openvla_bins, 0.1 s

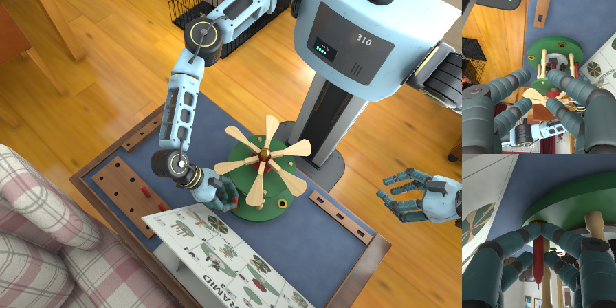R -6 126 845, 60 47 64, 22 -87 43, 0, tips 19 -4 131, 19 9 130, -19 12 131, -19 -14 131. L 341 84 657, -51 0 86, -56 76 -33, 17, tips 18 16 131, 19 -16 131, -19 -15 131, -19 16 131. Base. Camera 884, 3 -44 -90

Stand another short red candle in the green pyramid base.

128 127 128 128 128 128 0 128 126 129 128 131 128 128 130 128 128 126 128 128 128 128 128 128 128 37 128 128 128 128 128 128 128 128 128 128 128 128 128 128 128
